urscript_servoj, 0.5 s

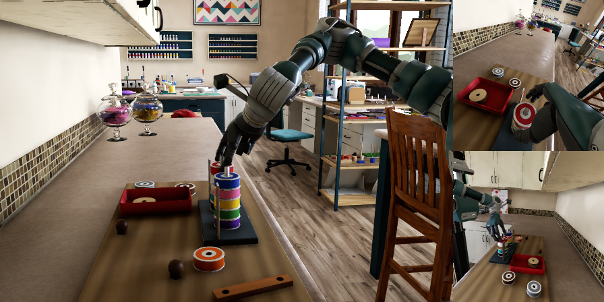R joints 121 29 -120 111 -106 91 -21, 567 -115 142, 38 12 -92, 29 -96 0, 70, tips 15 4 125, 24 89 126, 7 88 126, -10 40 66, -22 40 58. Torso joints 685. Base. Camera 373 746 366, 21 -95 -22, -98 -21 0
servoj([2.1131, 0.5128, -2.0986, 1.9346, -1.8566, 1.5796, -0.3720])
rq_move(70)
set_thumb([0.015, 0.004, 0.125])
set_index([0.024, 0.089, 0.126])
set_middle([0.007, 0.088, 0.126])
set_ring([-0.010, 0.040, 0.066])
set_little([-0.022, 0.040, 0.058])
set_torso([0.685])
set_base([0.000, 0.000, 0.0000])

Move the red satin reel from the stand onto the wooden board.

servoj([2.0971, 0.5105, -2.1063, 1.9362, -1.8727, 1.5726, -0.3569])
set_thumb([0.015, 0.003, 0.125])
set_middle([0.006, 0.088, 0.126])
set_ring([-0.010, 0.040, 0.065])
set_little([-0.021, 0.040, 0.059])
